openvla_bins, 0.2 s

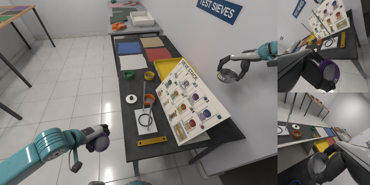R 432 -91 570, 1 66 75, -54 -63 56, 73, tips 15 3 124, 21 91 125, 4 91 125. L -176 220 535, 0 67 74, -57 61 -55, 73, tips 15 -3 124, 21 -91 125, 4 -91 125. Base. Head 0 48. Camera 1448, 0 -67 -74

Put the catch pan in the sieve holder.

113 127 115 127 115 116 155 128 128 128 128 128 128 128 128 128 128 128 128 128 128 128 154 128 128 128 128 128 128 128 128 128 128 128 128 128 128
